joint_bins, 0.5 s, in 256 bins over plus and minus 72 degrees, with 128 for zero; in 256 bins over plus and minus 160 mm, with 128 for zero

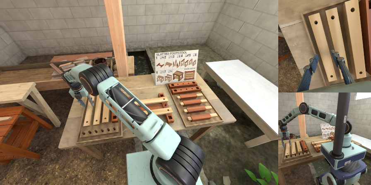R joints -41 66 5 54 -5 59 45, 518 449 786, 1 0 -100, 0 -100 0, 53. Torso joints 324. Base. Camera -3 124 1457, 65 -10 -75, -15 -99 0

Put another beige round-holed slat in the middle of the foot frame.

128 132 128 127 128 125 128 98 128 128 128 128
